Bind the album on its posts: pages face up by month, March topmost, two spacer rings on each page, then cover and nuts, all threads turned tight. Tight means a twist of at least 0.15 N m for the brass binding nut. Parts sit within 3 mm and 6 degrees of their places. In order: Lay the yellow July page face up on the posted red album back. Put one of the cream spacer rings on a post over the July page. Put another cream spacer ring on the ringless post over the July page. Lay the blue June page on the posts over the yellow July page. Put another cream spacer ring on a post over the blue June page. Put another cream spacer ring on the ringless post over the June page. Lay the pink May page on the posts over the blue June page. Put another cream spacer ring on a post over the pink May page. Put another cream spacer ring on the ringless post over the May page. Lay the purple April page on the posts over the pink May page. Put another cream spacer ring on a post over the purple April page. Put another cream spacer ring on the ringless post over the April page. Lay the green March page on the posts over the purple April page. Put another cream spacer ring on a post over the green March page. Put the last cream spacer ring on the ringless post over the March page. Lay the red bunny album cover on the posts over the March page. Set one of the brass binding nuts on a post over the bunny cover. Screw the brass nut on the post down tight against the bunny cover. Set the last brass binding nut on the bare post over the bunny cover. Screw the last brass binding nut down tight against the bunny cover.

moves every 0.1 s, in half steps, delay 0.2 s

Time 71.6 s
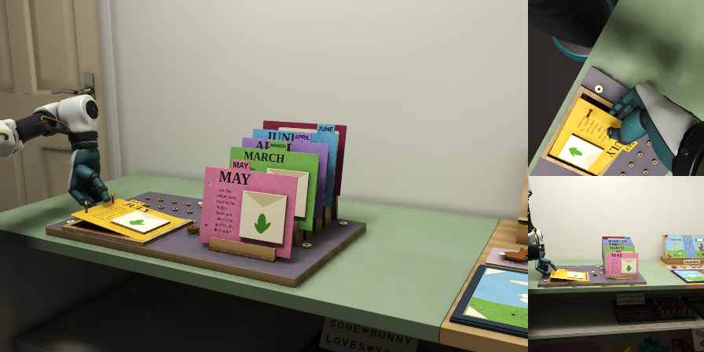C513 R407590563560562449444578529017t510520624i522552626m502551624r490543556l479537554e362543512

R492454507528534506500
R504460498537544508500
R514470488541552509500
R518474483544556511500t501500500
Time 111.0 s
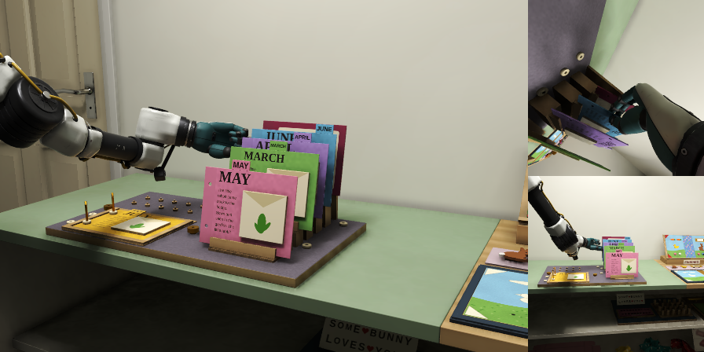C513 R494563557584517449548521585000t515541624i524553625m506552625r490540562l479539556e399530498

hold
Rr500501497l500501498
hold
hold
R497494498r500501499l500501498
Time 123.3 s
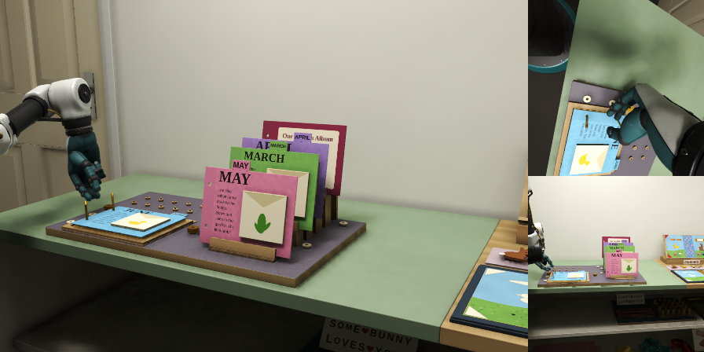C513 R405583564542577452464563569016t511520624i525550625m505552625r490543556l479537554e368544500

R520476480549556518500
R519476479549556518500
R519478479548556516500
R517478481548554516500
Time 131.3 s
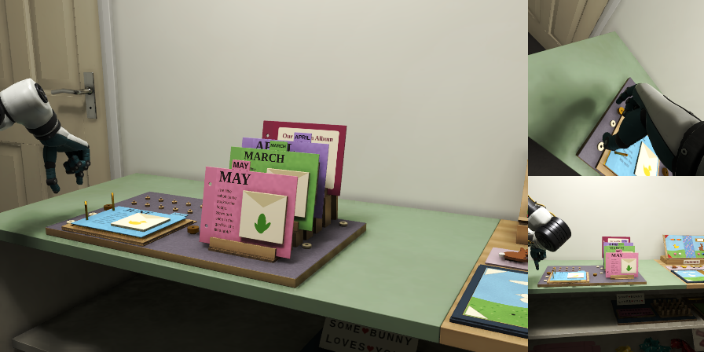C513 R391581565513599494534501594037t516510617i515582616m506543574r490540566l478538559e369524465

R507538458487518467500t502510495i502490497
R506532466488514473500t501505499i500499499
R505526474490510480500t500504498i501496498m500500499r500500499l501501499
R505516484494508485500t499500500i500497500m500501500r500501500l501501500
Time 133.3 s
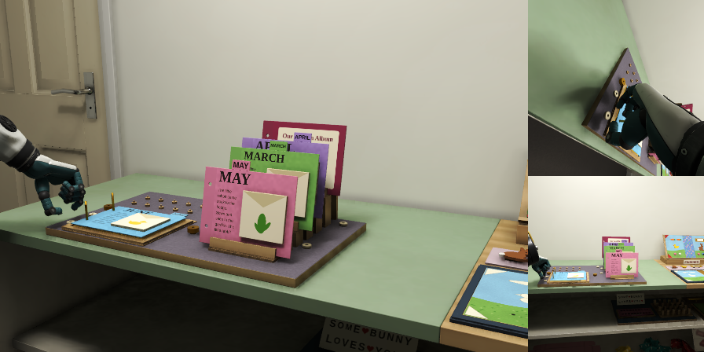C513 R395594552538590478549500587016t517525606i518569608m506544575r490540566l479539560e345535466

R502516501
R498506503
hold
hold
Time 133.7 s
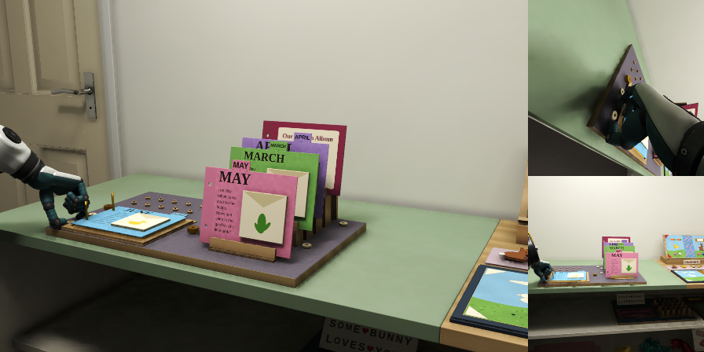C513 R397598552539590479549500587016t517525606i517568608m506544575r490540566l479539560e345536467

Rt500505500i500495500
hold
hold
Ri501495500
Ri501495500
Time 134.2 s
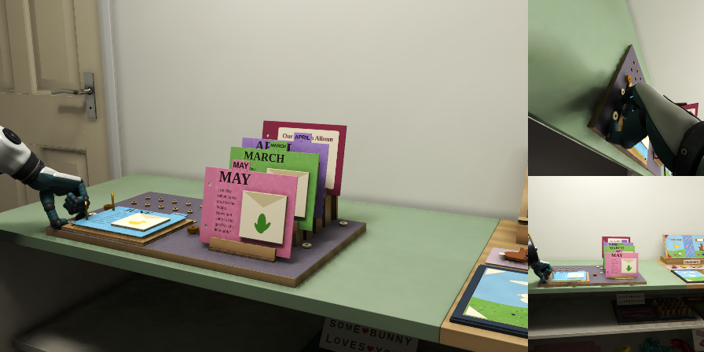C513 R397598552539590479549499587011t517529606i517566608m506544575r490540566l479539560e345536467

Rt500497500i500495500
Rt500496500i500495500
R498502499i500495500
Ri501495500
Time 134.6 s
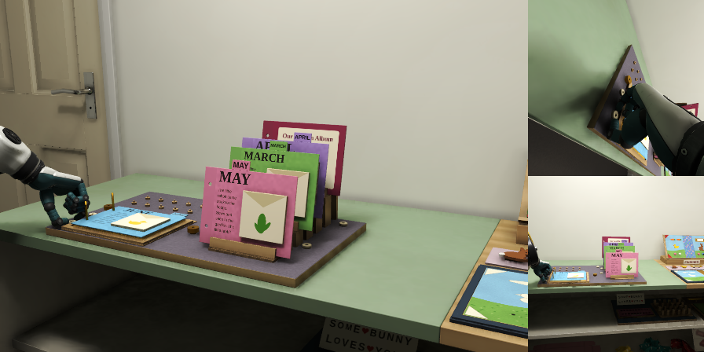C513 R396598552539590479549499587009t517529606i518562608m506544575r490540566l479539560e345536467

R498502499i501494500
hold
Ri500494499
Ri500494499
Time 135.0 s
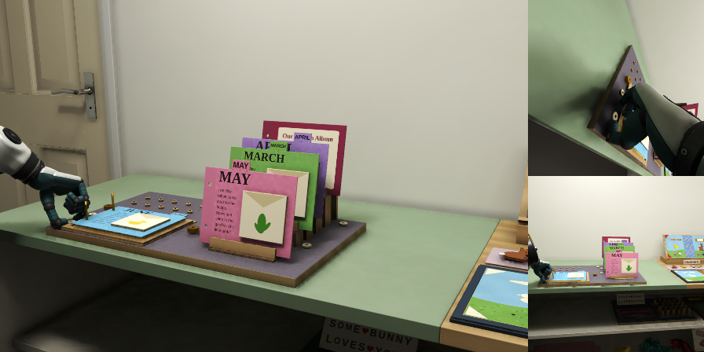C513 R397598553539590479549499587009t517527606i518558608m506544575r490540566l479539560e345536467

hold
Ri500499500
Rt500503499i500499499m500500498r500500498l500500498
Rm500500497r500500497
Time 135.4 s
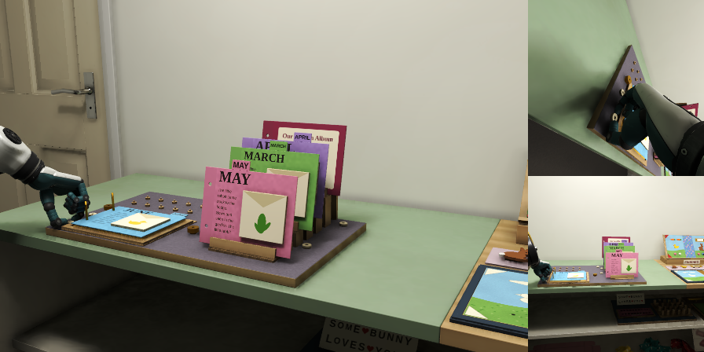C513 R397598553539590479549499587008t517526606i519555608m506543574r490540566l479539560e345536467

Rm500500497l501500497
Rt501501500m500500497r500500497
Rm500500497l501501498
Rm500500497r500501498l500501498
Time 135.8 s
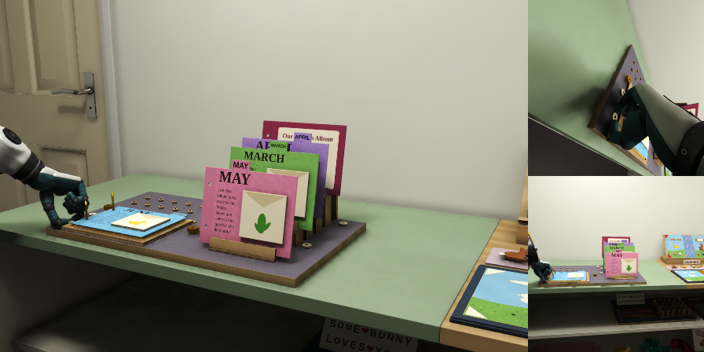C513 R396598552539590479549499587007t517528606i519556607m506544572r490540564l479539557e345536467

hold
R498498499
R497494500
R496482505
R499468512
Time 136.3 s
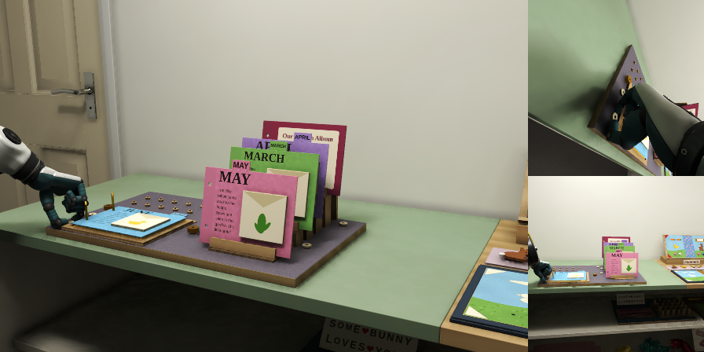C513 R396598552538590479549500587007t517528606i519556608m506544568r490541561l479540555e345536467

R515452524t500501499i501497499r500500499
R538444539
R567440551
R583446556i500497499
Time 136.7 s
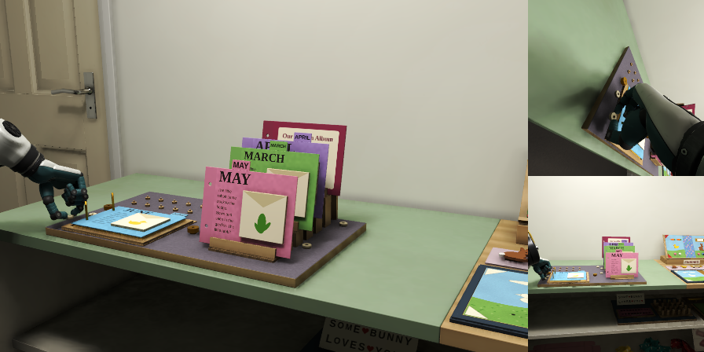C513 R398592555539590479549500587006t518528606i519556608m506544568r490541561l479540555e350535468

R581454552
R564464541
R536478525
hold
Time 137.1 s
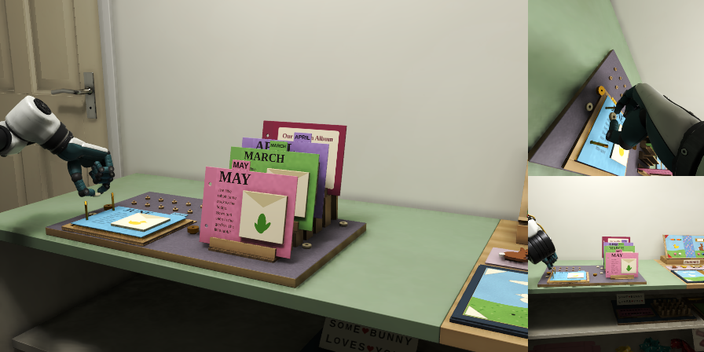C513 R413583564538590479549500587006t518528606i519555608m506544568r490541561l479540555e366531476

R500496503500500500500
hold
hold
hold
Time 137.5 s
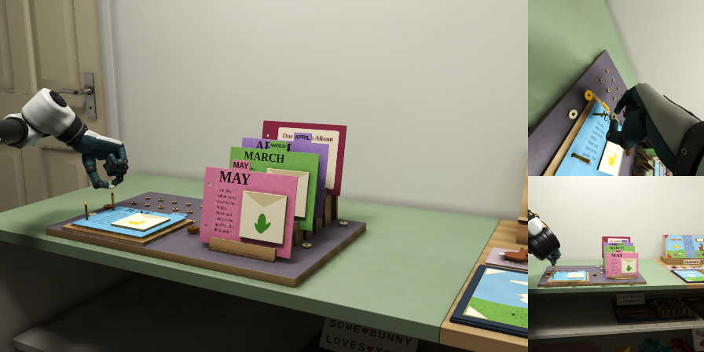C513 R416581566538590478549500587006t518528606i519555608m506544568r490541561l479540555e368531478

hold
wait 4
R495504504
R492510507502500501500
R497512508
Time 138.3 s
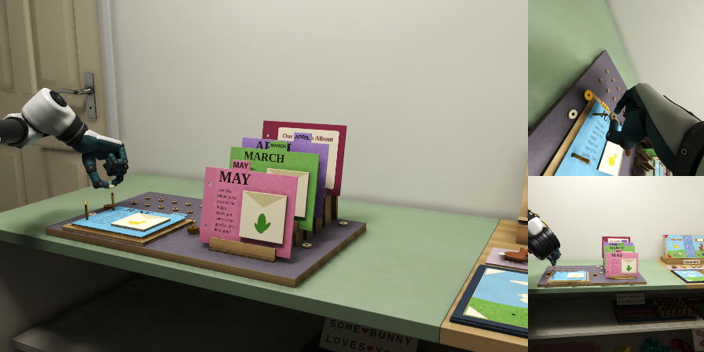C513 R416582566538590478549500587006t518528606i519555608m506544568r490541561l479540555e368531478

R501510506503500500500
R503510502
R502508501
R500508500
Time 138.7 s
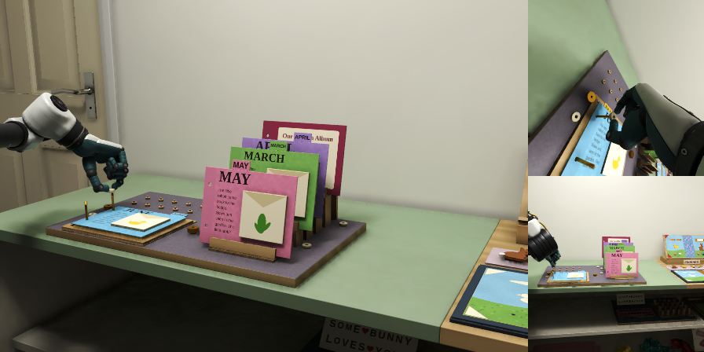C513 R416584567538590480549499587006t518528606i519555608m506544568r490541561l479540555e366532479

hold
R497502500
Rt499501500
hold
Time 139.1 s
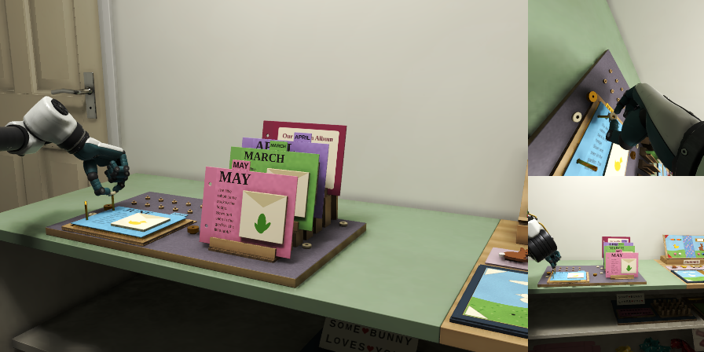C513 R416585567538590480549499587006t517528606i519556608m506544568r490541561l479540555e366533479

hold
hold
hold
hold
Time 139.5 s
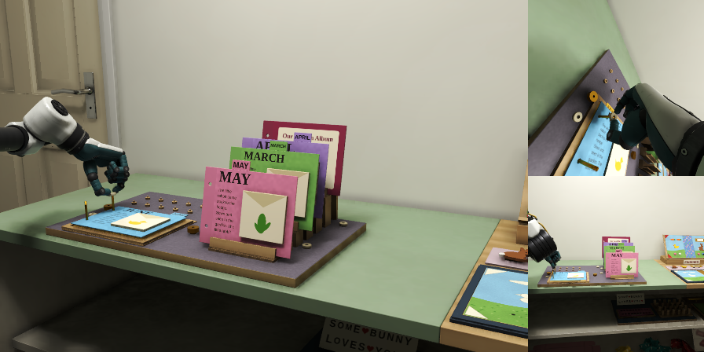C513 R416586567538590480549499587006t517529607i519556609m506544568r490541561l479540555e365533479

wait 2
R500496500506500515500
R503498500515500529500
R504498498520498536500
R502500497522500537500
R502500497521500539500
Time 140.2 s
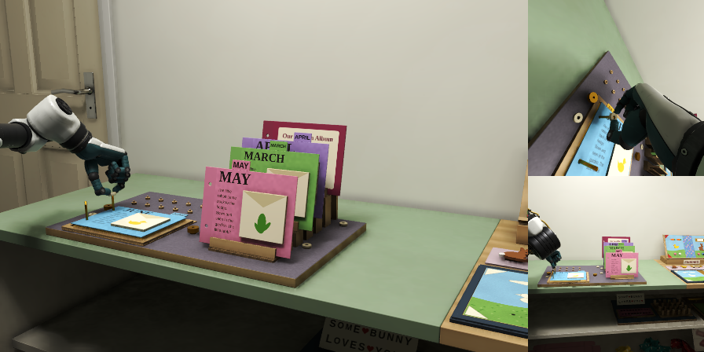C513 R416586567527595486549499587006t517528607i519556609m506544568r490541561l479540555e374526475

R502504497519500537500
R501512498513500525500
R500522500
R499532502
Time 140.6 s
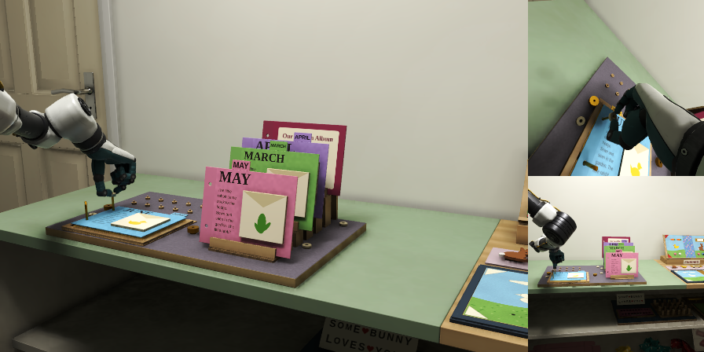C513 R416587567502600500549499587006t517529607i519556608m506544568r490541561l479540555e385513472

R496534502i501496498
R496528502
R496518502
R497508500
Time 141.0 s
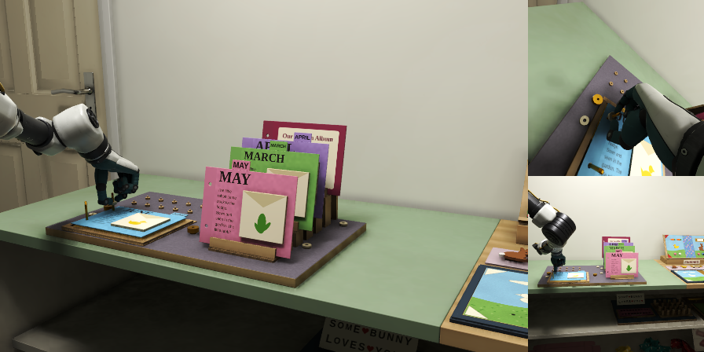C513 R416593567501600501549499587006t516529607i519555608m506544568r490541561l479540555e380520473

R497502500
hold
hold
Ri500498498
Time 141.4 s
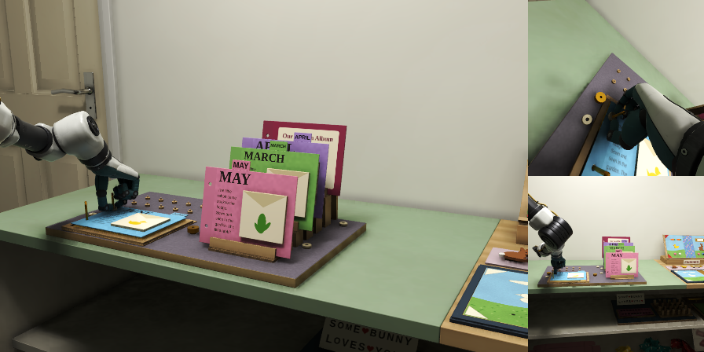C513 R416595567501600501549499587006t516529607i519555608m506544568r490541561l479540555e379521474

Ri500499500
Rt500499500i500501500
Rt500496500i500503500
Rt499494500i499505500
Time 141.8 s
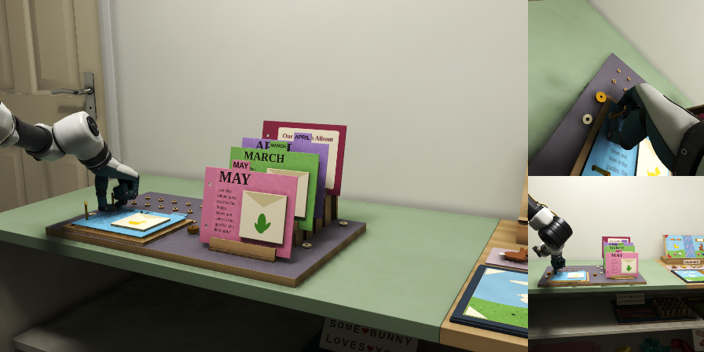C513 R416595567501600501549499587006t516529606i519556608m506544568r490541561l479540555e379521474

Rt500495501i499513500m500500502r500500502l500500502
Rt501500500i499511500
Rm500500505
R499494502r500500502l500500502
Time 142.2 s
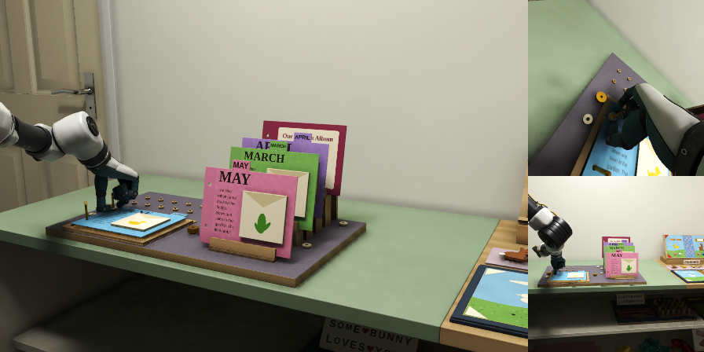C513 R416595567501600501549499587017t516523607i518567608m506544570r490541562l478540556e379521473

R499486502i499500500
R499476502m500500502r500500502
R499458502r500500502
R499444502l500499501
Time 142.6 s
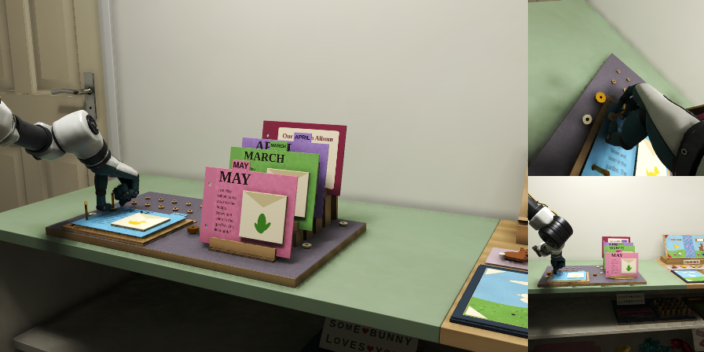C513 R416592567501600501549499587016t517525607i517569608m506543574r490541564l478540558e380519473

R499446502r500499501
R499462502
R499480502l501500501
hold
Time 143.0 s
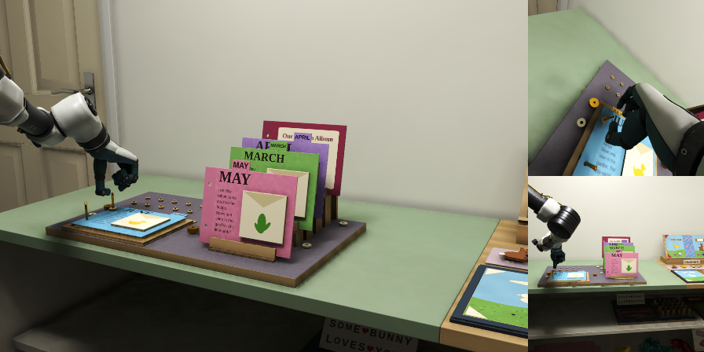C513 R416584567501600501549499587016t517525607i517569608m506543574r490540566l478539559e388509471

R497496500
hold
hold
B500499500
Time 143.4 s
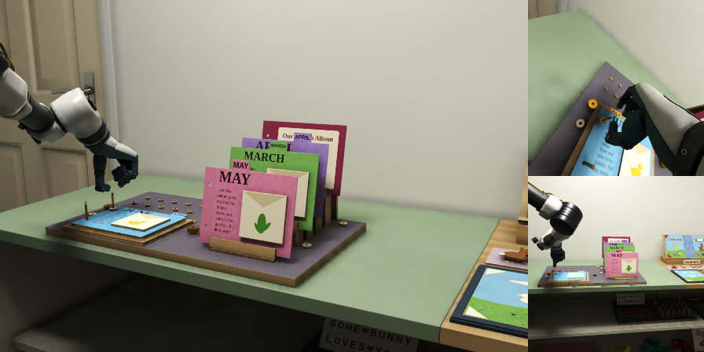C513 R416583567501600501549499587016t517525606i517569608m506543574r490540566l479539560e389508471

B498495500
B496488500
B494481500
B493475501
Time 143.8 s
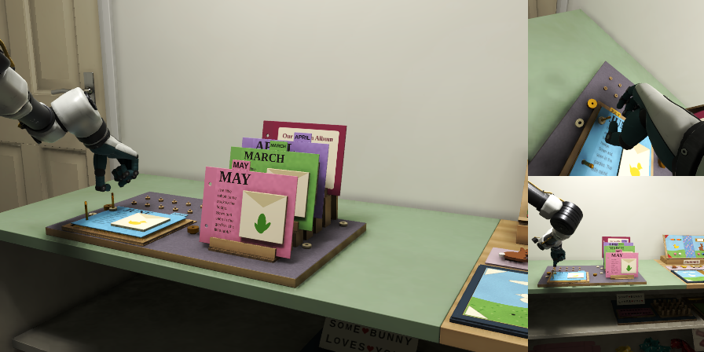C513 R417583566501600500549499587016t517525606i517569608m506543574r490540566l479539560e391508470

B492471501
B490467501
B489464500
B488461500
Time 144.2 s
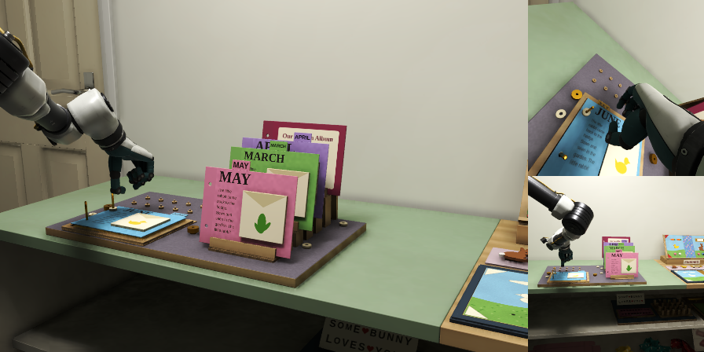C513 R429584561501600500549499587016t517525606i517569608m506543574r490540566l479539560e402508465

B488461500
B488461501
B489463501
B490465501
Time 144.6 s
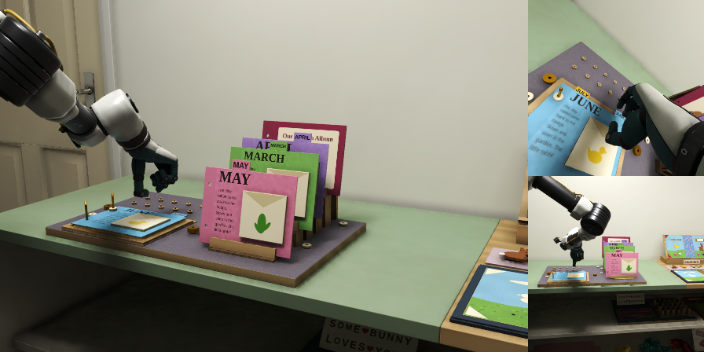C513 R444583553501600501549499587016t517525606i517569608m506543574r490540566l479539560e417508456

B491469500
B492473500
B493478500
B495484501
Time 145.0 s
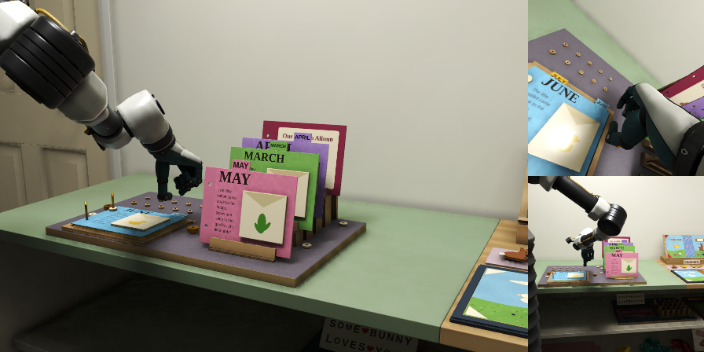C513 R456583546501600501549499587016t517525606i517569608m506543574r490540566l479539560e429508450

B497491501
hold
hold
hold
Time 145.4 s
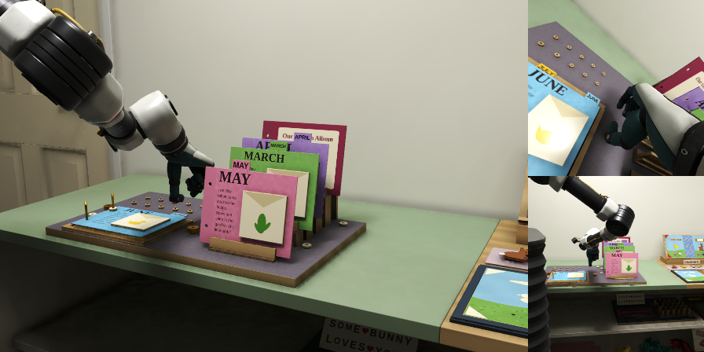C513 R460583544501600501549499587016t517525606i517569608m506543574r490540566l479539560e434508448

hold
hold
hold
hold
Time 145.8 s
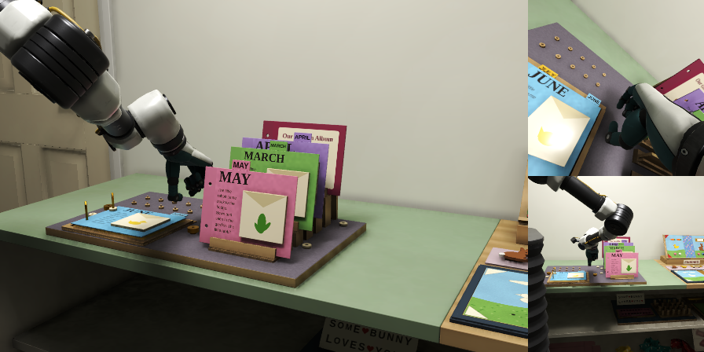C513 R460583544501600500549499587016t517525606i517569608m506543574r490540566l479539560e433508448

hold
hold
R499496502500508500500
R500496500503520500500
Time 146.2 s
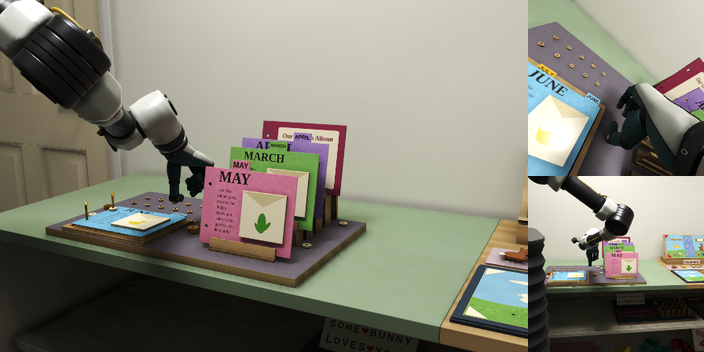C513 R460583544501600501549499587016t517525606i517569608m506543574r490540566l479539560e434508448

R500496500506538499500
R500496497508552499500
R500494497508562499500
R500494497508566499500
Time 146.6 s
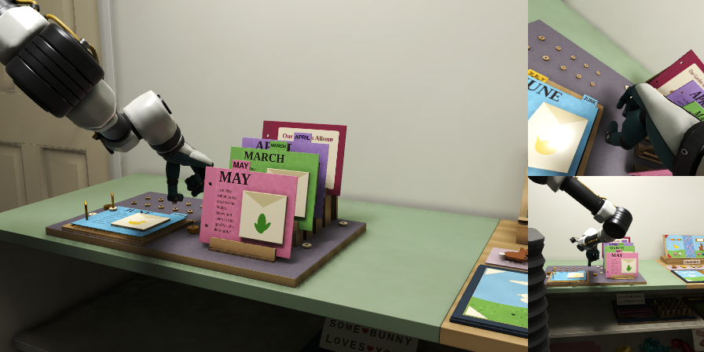C513 R461583544501600503566496575016t517525606i517569608m506543574r490540566l479539560e429513447

R500494500508568499500
R500496500508568499500
R501496498508568499500
R502496497507568498500
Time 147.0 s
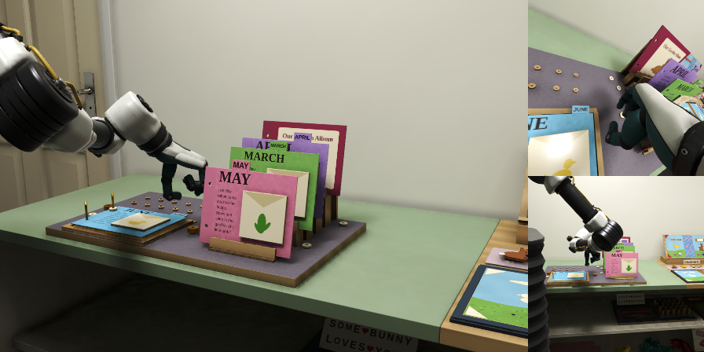C513 R461582543504600508592493538016t517525606i517569608m506543574r490540566l479539560e418526451

R505498496507568498500
R507502498508568499500
R508504496508568499500
R511506496508568499500
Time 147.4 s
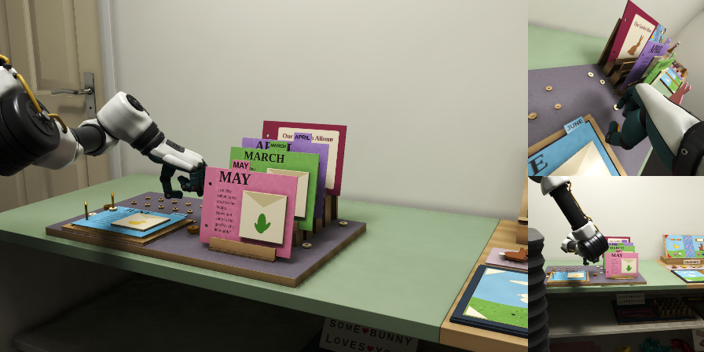C513 R462582543510599511599491494016t517525606i517569608m506543574r490540566l479539560e409535461

R514510495508568499500
R516512495508568499500
R520514493508568499500
R522516491508568499500
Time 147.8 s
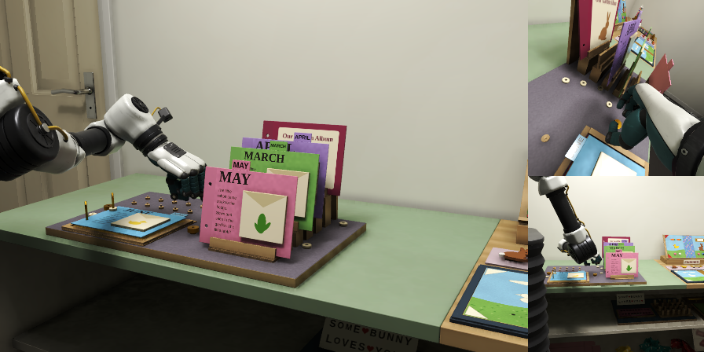C513 R465585542515598511586493450016t517525606i517569608m506543574r490540566l479539560e405539474

R524518491508566499500
R524518491507564500500
R522516491506560499500
R519514492506554499500
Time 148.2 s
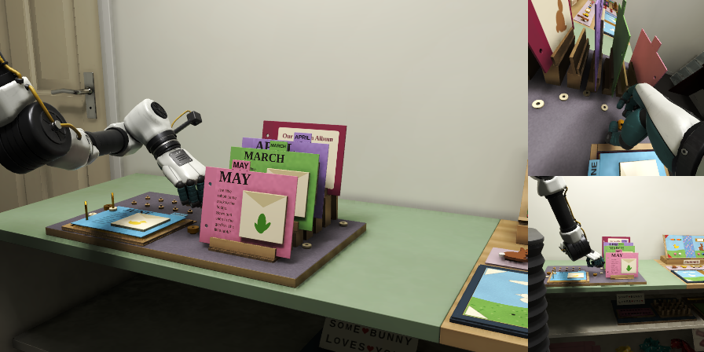C513 R471589540520598509552497415016t517525606i517569608m506543574r490540566l479539560e407538486

R515512494506544499500
R512508497506534499500
R507504498503522500500
R502500497501514498500
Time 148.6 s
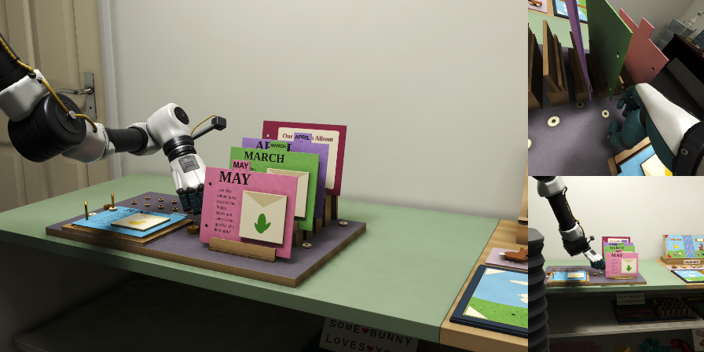C513 R474592539523597506528499404016t517525606i517569608m506543574r490540566l479539560e410536495

R500498497
R498498499500502500500
hold
hold
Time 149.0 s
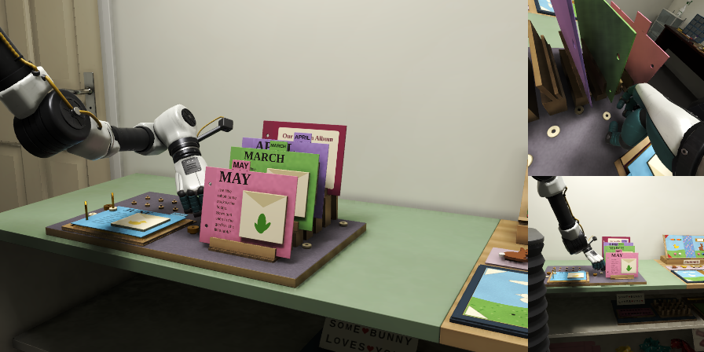C513 R474592538523597505522500402016t517525606i517569608m506543574r490540566l479539560e410535496

hold
hold
R498496499
R500496497
hold
R498496499
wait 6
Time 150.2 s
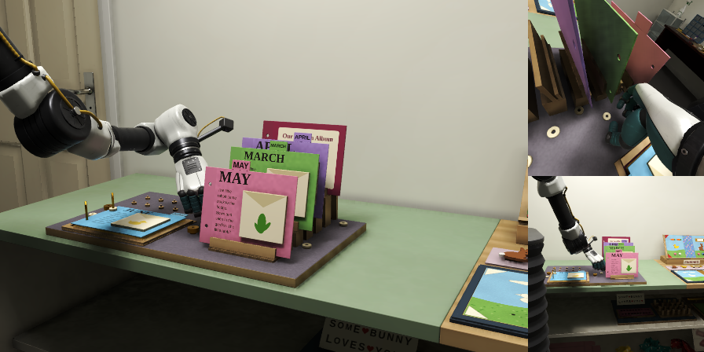C513 R475592538523597505522500402016t517525606i517569608m506543574r490540566l479539560e411535496

hold
R504504501
R510514500
R516524499
R516528502501500498500
R512524501
R503516500
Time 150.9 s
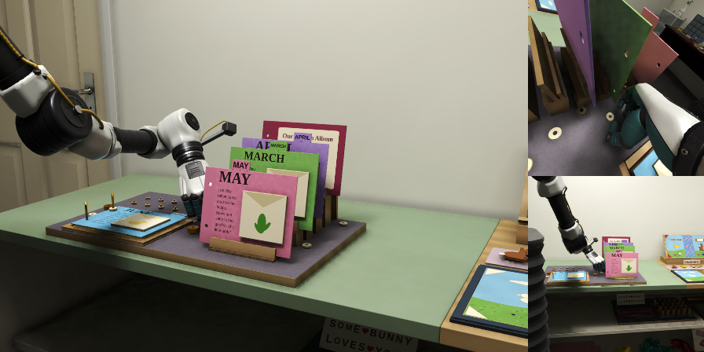C513 R477596538523597505522500402016t517525606i517569608m506543574r490540566l479539560e411534499

hold
hold
hold
Rt500505500i500495500
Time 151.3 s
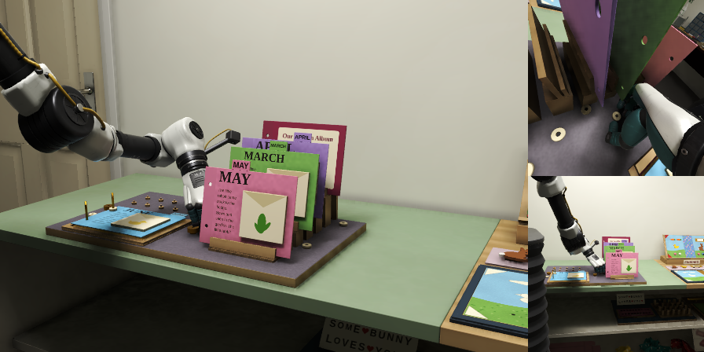C513 R478599538524597505522500402016t517525606i517569608m506543574r490540566l479539560e410534501

hold
Ri501495500
Ri501495500
Rt500502500i501495500
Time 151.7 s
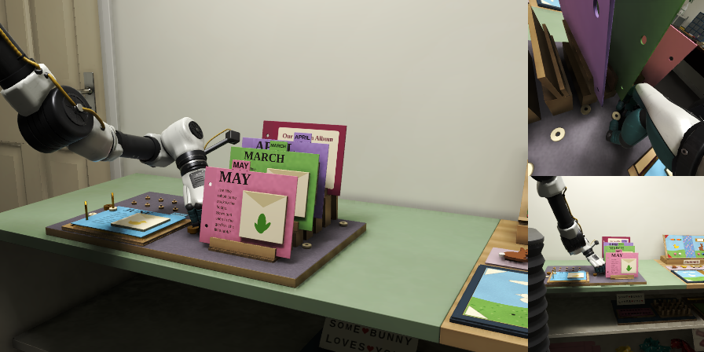C513 R478599538524597506522500402010t517529607i518564608m506543574r490540566l479539560e410534501

Rt500498500i501495500
Rt500497500i500495500
Rt500501499i500499499m500500499l500500499
Rt501503499i500499499m500500497r500501498l500500498
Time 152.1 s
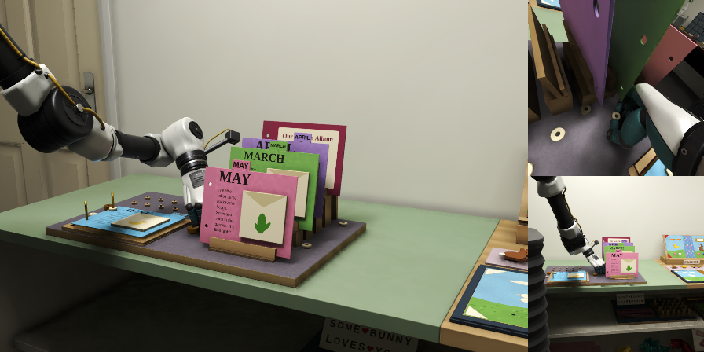C513 R478599538524597505522500402008t517528606i519559608m506543574r490540566l479539560e410534501

Rt500505499i500499499r500500497l500500497
Rm500500497
Rm500500497r500500497l500500498
Rm500500497l500501498
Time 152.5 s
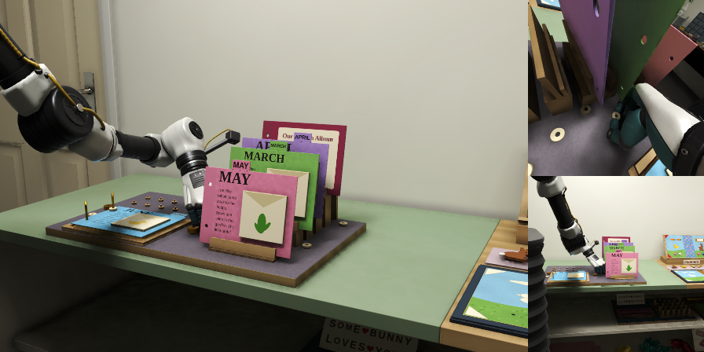C513 R478599538524597506522500402005t518531607i518559608m507543571r491540563l479539557e410534501

Rt500501499i501497498
hold
hold
R498496499
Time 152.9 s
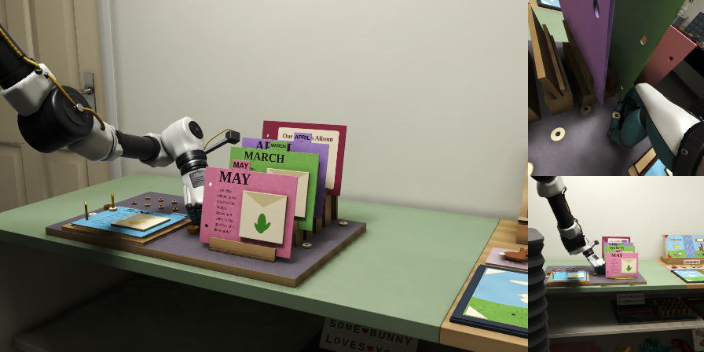C513 R478599538524597506522500402005t518531606i518560608m507543569r490540561l479540555e410534501

R497492500
R493484500
R486476499
R478472499
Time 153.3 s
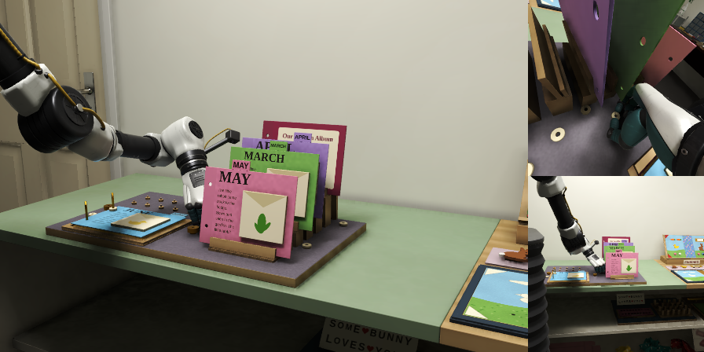C513 R478598538524597505522500402005t518531606i519559607m507543569r490540561l479540555e410534500

R473472499
R478480499
hold
hold
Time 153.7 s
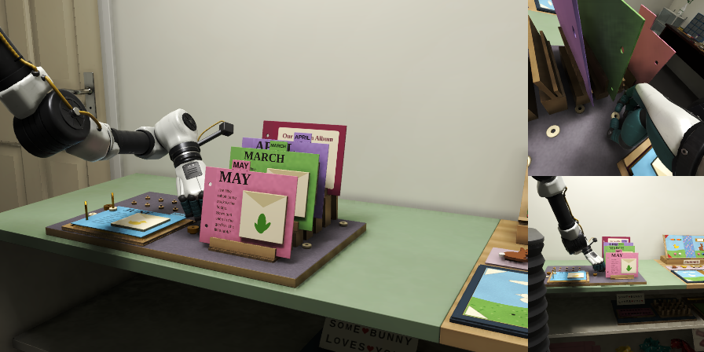C513 R474594538524597506522500402005t518531606i519559607m507543569r490540561l479540555e410535496

hold
hold
R499482502
R497468500
R498458499
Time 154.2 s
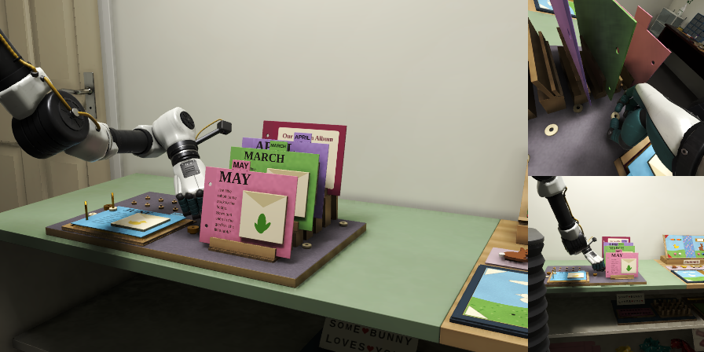C513 R474593538524597505522500402005t518531606i519559607m507543569r490540561l479540555e410535496

R498460499
R498472499
hold
hold
